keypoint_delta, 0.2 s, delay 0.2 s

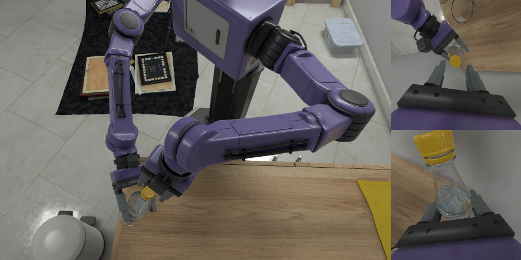R -135 709 143, 26 38 -89, -82 -40 -41, 65. L -83 575 171, -41 91 -8, 81 32 -49, 49. Camera 860, 2 87 49, 100 -2 0

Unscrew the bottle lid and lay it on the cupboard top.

R500499501496499498505503503 L490525499
